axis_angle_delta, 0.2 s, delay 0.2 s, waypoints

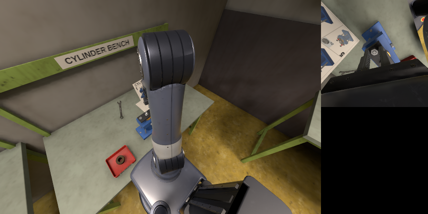R 351 -151 210, 0 0 -100, -94 34 0, 26. Base. Camera -4 102 780, 46 -42 -78, -68 -73 0

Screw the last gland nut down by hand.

position: 0.0 0.0 -0.1; rotation: 0.00 0.00 1.00 35.7; gripper: 0.2
base: 0.1 0.0 0.0
